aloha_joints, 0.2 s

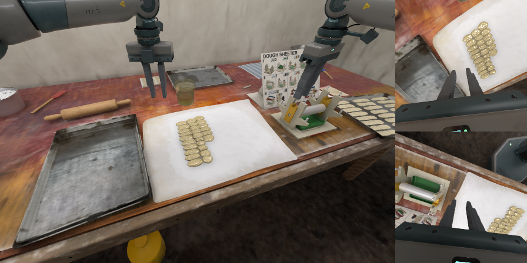R joints 122 46 -112 82 -69 95 2, 650 -375 238, 0 -1 -100, -50 87 0, 30. L joints 117 26 -103 84 -66 92 53, 650 142 238, 1 0 -100, -4 -100 0, 30. Torso joints 604. Base. Head 0 42. Camera 138 2 516, 74 0 -67, 0 -100 0
[2.044, 0.455, -1.804, 1.464, -1.158, 1.599, 0.927, 0.23, 2.124, 0.808, -1.951, 1.424, -1.212, 1.660, 0.034, 0.23, 0.604, 0.000, 0.000, 0.000, 0.000, 0.732]

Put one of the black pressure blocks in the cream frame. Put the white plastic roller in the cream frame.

[2.041, 0.449, -1.805, 1.455, -1.159, 1.601, 0.923, 0.23, 2.120, 0.807, -1.951, 1.416, -1.212, 1.658, 0.027, 0.23, 0.604, -0.028, 0.014, 0.045, -0.003, 0.732]
